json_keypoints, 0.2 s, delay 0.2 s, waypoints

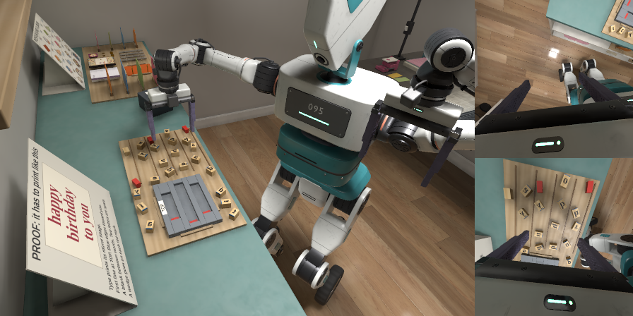R 342 -419 129, 1 2 -100, -91 41 0, 128. L 280 265 335, 0 0 -100, 0 -100 0, 128. Base. Camera 928 330 779, -61 -48 -63, -64 76 5
{"right": {"points": [340.8, -420.7, 248.6, 409.3, -449.1, 128.7, 274.2, -388.6, 128.5]}, "left": {"points": [280.2, 264.8, 455.1, 280.4, 190.7, 335.1, 280.4, 338.7, 335.0]}, "base": [0.0, 0.0, 0.000]}

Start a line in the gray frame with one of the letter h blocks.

{"right": {"points": [335.9, -428.1, 243.5, 398.4, -468.5, 123.7, 274.4, -387.7, 123.2]}, "left": {"points": [279.9, 264.7, 455.4, 280.1, 190.5, 335.5, 280.1, 338.5, 335.3]}, "base": [-0.6, 0.1, 0.000]}
